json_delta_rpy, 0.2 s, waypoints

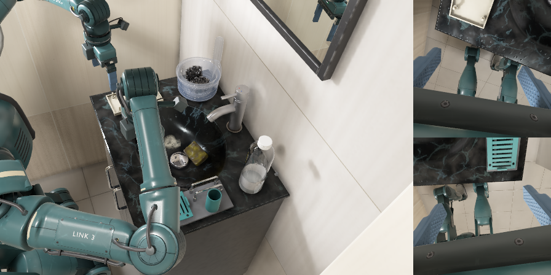R 361 -207 1062, 0 0 -100, 0 -100 0, 110. L 410 132 1011, 0 0 -100, 0 -100 0, 110. Base. Camera 139 -679 1758, 41 48 -78, 82 -56 9

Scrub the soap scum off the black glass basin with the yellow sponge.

{"right": {"position": {"x": 0.5, "y": 0.8, "z": -0.5}}, "left": {"position": {"x": -0.1, "y": -0.1, "z": 0.1}}, "base": {"forward": 0.1, "left": 0.0, "turn_left": 0.0}}
